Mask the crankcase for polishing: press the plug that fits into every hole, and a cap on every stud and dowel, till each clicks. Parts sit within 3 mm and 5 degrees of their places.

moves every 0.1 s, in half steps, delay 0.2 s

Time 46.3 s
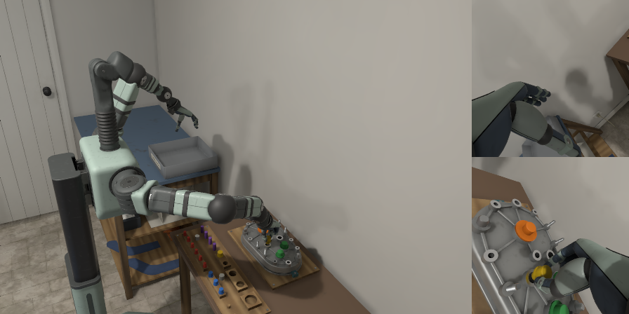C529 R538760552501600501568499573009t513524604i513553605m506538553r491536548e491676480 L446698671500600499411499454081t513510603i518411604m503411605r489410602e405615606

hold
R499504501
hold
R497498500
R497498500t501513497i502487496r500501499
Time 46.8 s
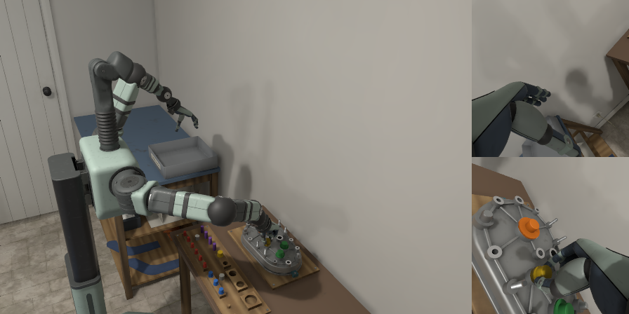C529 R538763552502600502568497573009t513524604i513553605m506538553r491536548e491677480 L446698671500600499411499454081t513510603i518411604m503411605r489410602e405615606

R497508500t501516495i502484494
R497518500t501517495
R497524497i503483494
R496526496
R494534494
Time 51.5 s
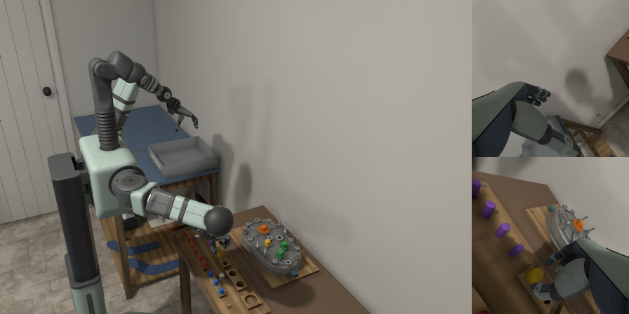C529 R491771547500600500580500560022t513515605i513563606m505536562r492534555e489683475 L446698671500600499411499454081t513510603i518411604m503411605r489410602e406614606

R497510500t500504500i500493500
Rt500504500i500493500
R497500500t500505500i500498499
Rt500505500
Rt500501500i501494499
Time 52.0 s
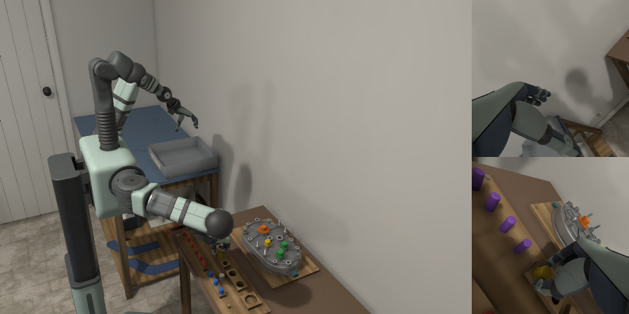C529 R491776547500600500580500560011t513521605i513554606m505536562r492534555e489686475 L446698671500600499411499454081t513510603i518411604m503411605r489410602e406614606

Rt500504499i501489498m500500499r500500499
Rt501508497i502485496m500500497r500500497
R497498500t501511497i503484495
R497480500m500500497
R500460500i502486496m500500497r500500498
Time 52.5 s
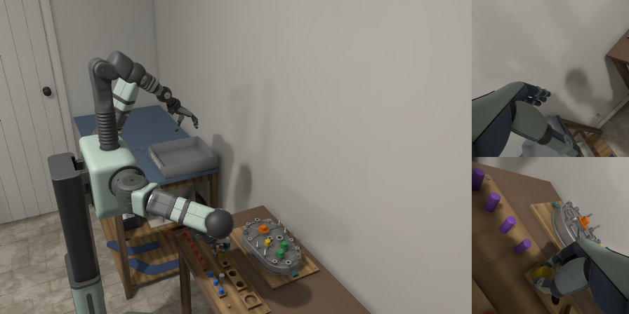C529 R491776547500600500580500560009t513523605i513553606m505536561r492534554e489686475 L446698671500600499411499454081t513510603i518411604m503411605r489410602e406614606

R514456503500498500500t501512497r500500498e499472496
R534462509499496499500t501512497m500500497r500500498e500478497
R559462515499494499500
R582456522500494500500m500500497r500500498
R594458526500492500500
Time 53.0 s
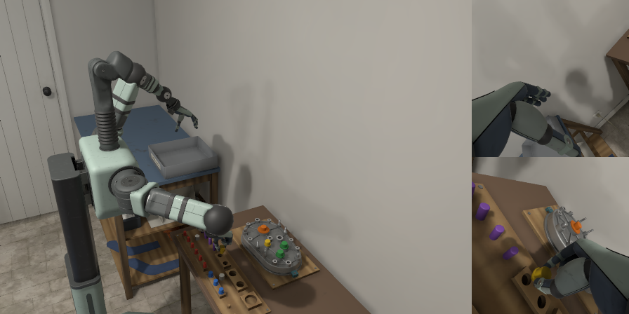C529 R494768548500600500579500561009t513522605i513551606m505536557r492534551e489681474 L446698670500600499411499454081t513510603i518411604m503411605r489410602e405615606

R596464528500492500500
R597468526500492500500m500501498r500501498
R598472528500492500500
R601478528500492500500e513498540
R601484528500492500500
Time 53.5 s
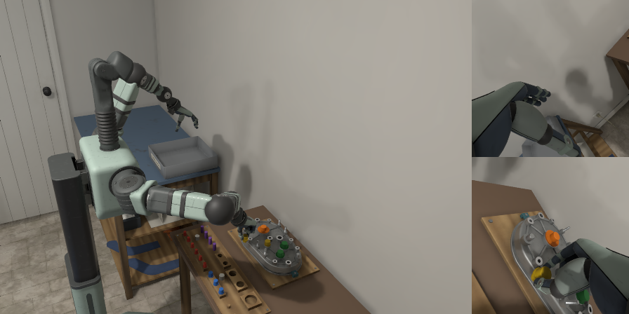C529 R518758554500600500575500567009t513522605i513551606m505537554r492534549e490673478 L446698671500600499411499454081t513510603i518411604m503411605r489410602e405615606

R598496525501492499500t502512497r500501499
R593506525501492499500
R573514519
R549516514499496499500
R525516506
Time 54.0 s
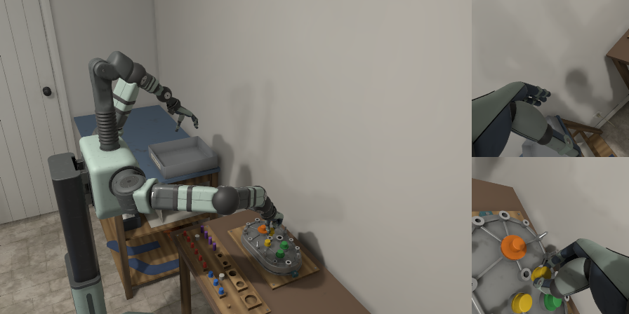C529 R545756561499600500569500572009t513522605i513551606m505538553r492535547e494674491 L446698671500600499411499454081t513510603i518411604m503411605r489410602e405614606

R507512502
hold
R496502498
hold
hold
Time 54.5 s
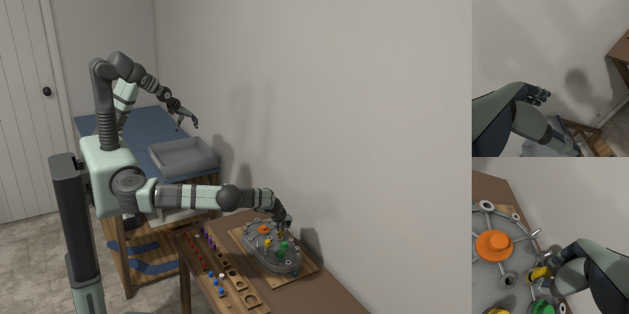C529 R552760563500600499568501574009t513522605i513551606m505538553r492536547e495678497 L446698671500600499411499454081t513510603i518411604m503411605r489410602e405614606

R499498501501500499500
R499500501504500499500
R497508500
R496514498
R496512498
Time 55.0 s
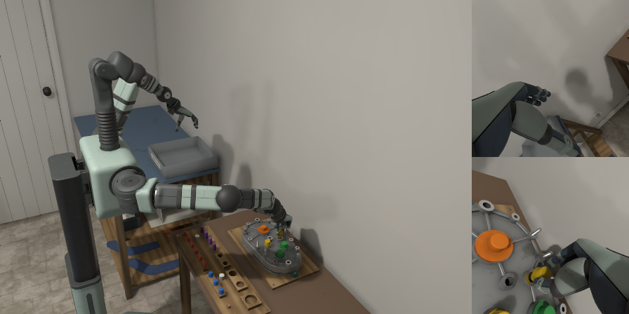C529 R552760563500600501568499573009t513522605i513551606m505538553r492536547e495678497 L446698671500600499411499454081t513510603i518411604m503411605r489410602e405614606

R497504500
hold
hold
R497508500t500515496i502486495r500501500
R497518500t501518494i503483493
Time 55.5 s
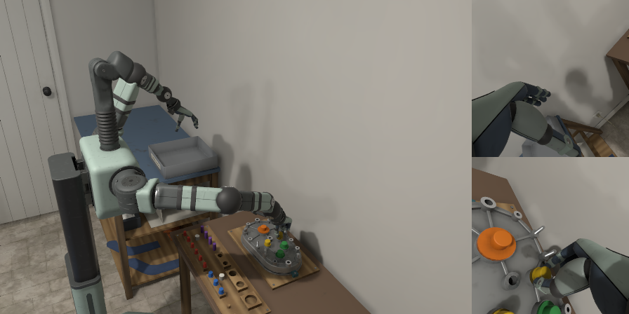C529 R552762563500600501568499573009t513522605i513551606m505538553r492536547e495679497 L446698671500600499411499454081t513510603i518411604m503411605r489410602e405614606

R497524497i503482493
R496530496
R494538494i503484494
R495544491i503483493
R495544491
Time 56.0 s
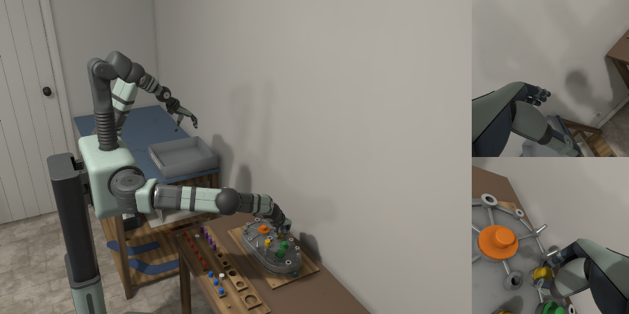C529 R552765563502600503568497573009t513522604i513550605m505538553r492536547e495681498 L445698670500600499411500454081t513510603i518411604m503411605r489410602e405614606

R495540491
R494522494
R496504496e497500494
R496498496
R494496497
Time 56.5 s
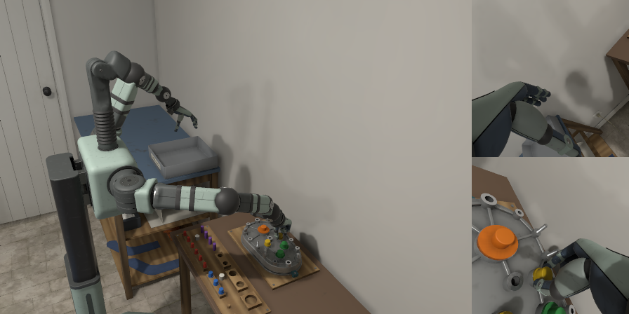C529 R552765564501600502568498573010t513521604i513549605m505538553r492536547e495682499 L446698671500600499411499454081t513510603i518411604m503411605r489410602e406615607

R494496497
hold
hold
hold
Rt500514497i502487496
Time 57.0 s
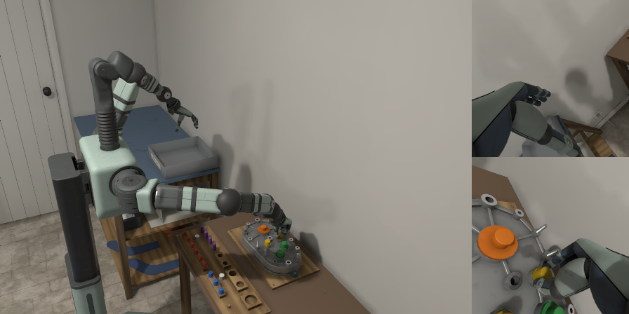C529 R552764563501600501568499573010t513521604i513550605m505538553r492536547e495681497 L446698671500600499411499454081t513510603i518411604m503411605r489410602e405614606

Rt500505499i501495499
Rt500499500i500500499
Ri500500499
Rt500499500i500500499
R497496500t500499500i500501500
R497484500t500497500i500502500
R496470496t500494500i500508500m500499502r500499502
R485468484500502500500i500510500m500500504r500498505
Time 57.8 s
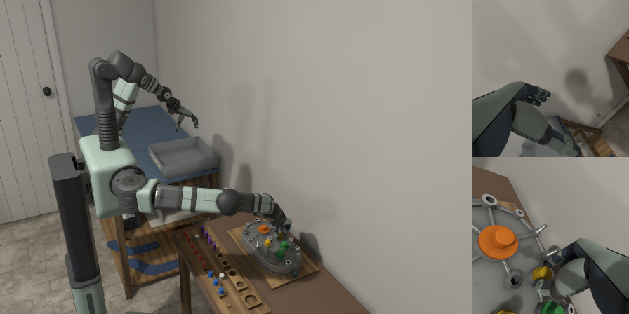C529 R552764563500600501568499573013t513520604i513553605m505538553r492536547e495681497 L446698671500600499411499454081t513510603i518411604m503411605r489410602e405614606

R471472470t500497500i500508500m500498505r500498506
R453476448500504500500t500501500i500503500m500499506r500498505
R438476432500506500500m500500505r500499504
R428482422500506500500m500501504
R425492419500506500500r500500502e462500406
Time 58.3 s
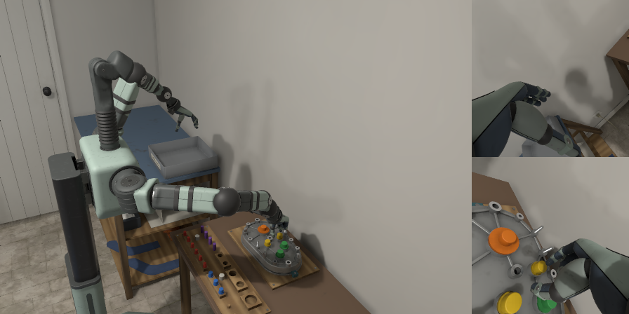C529 R548758559500600501569499573022t513514604i513562605m505536557r492534552e493675488 L446698671500600499411499454081t513510603i518411604m503411605r489410602e405614606

R425500419499506501500e455512407
R425504419499506501500m500500501
R427506421499506501500
R425510419500506500500
R427512421500506500500
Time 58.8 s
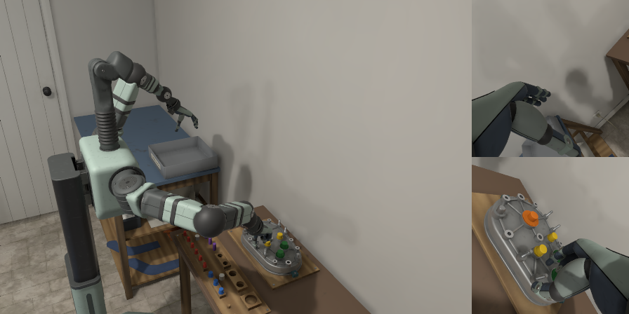C529 R528756536501600501573499568021t513516604i513562605m505537562r492533555e482675462 L446698670500600499411499454081t513510603i518411604m503411605r489410602e405615606

R424516421499504501500
R425518422499504501500
R428522422500506500500
R431530425500506500500
R434538431499506501500
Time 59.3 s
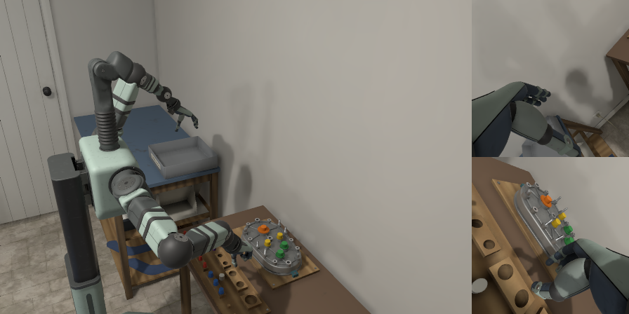C529 R508760515500600501576499564021t513516604i513562605m505536562r492534555e459684441 L446698670500600499411499454081t513510603i518411604m503411605r489410602e405615606

R447538445499504501500e423516480
R465530464500504500500
R482516481
hold
hold
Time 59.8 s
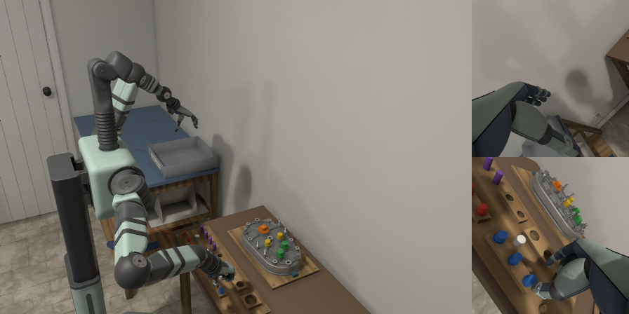C529 R494769499500600500579500561021t513516604i513562605m505536562r492534555e435692433 L446698670500600499411499454081t513510603i518411604m503411605r489410602e406615607

hold
R499516501t500502500i500499500
R497532503t500505500i500495500
R497530503
R499520501499500499500t500505500i500495500
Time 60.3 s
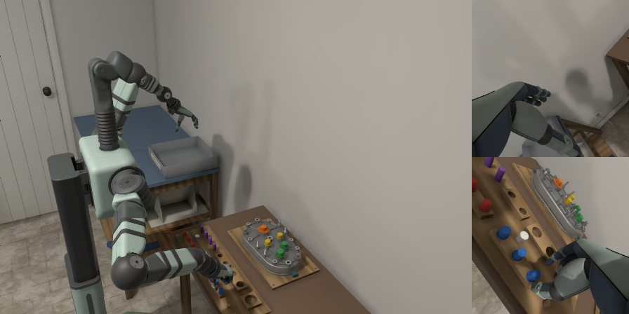C529 R493771498500600501580500560020t513516604i513562605m505536562r492534555e434692433 L446698670500600499411499454081t513510603i518411604m503411605r489410602e406615607

R497510500t500504500i500495500
Rt500504500i500495500
Rt500504500i500495500
Rt500504500i500495500
R499500501t499504500i500495500
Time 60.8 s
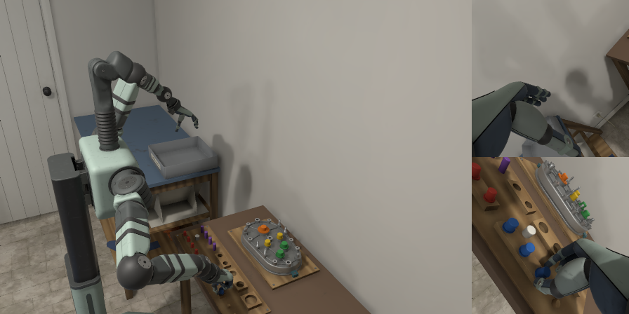C529 R493776498500600500580500561010t513523605i513555605m505536562r492534555e437692433 L446698670500600499411499454081t513510603i518411604m503411605r489410602e406615607

hold
Rt500504499i500496499
R497496500t501509497i501492497m500500498r500500498
R497478500t502512496i502489496m500500497
R500460503r500500497
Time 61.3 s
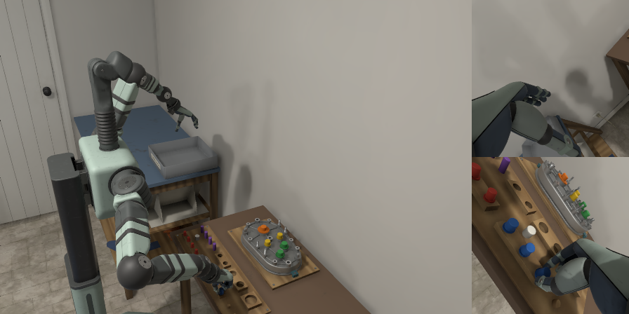C529 R493776499500600500580500561005t512526605i513551606m505537562r492534555e437692433 L446698670500600499411499454081t513510603i518411604m503411605r489410602e406615607

R515456510500498500500t501512496i502488496m500500497
R535464519m500500497r500500498
R562464530500494500500r500500498
R584460539500492500500
R595462544500492500500m500500497r500500498
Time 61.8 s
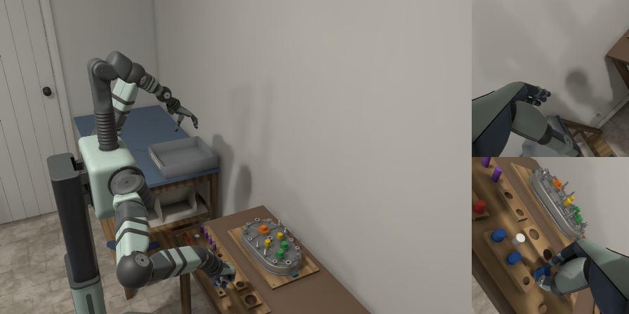C529 R497768500500600500579500561004t513527604i513550605m505537558r492534552e439691433 L446698670500600499411499454081t513510603i518411604m503411605r489410602e406615607

R598468547500492500500
R598472547500492500500r500501498
R598476547500492500500m500500498r500501498
R599480549499492499500
R599484549499492499500
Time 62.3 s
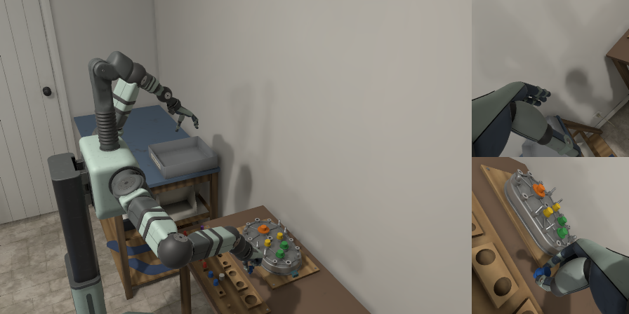C529 R522760511499600500574500567004t513527604i513550605m505537555r492534549e464682444 L446698670500600499411499454081t513510603i518411604m503411605r489410602e406615606

R599492549501492499500t502511497m500501499r500501499
R595500544501494499500
R577506534499494499500
R553506524
R525510512501498499500
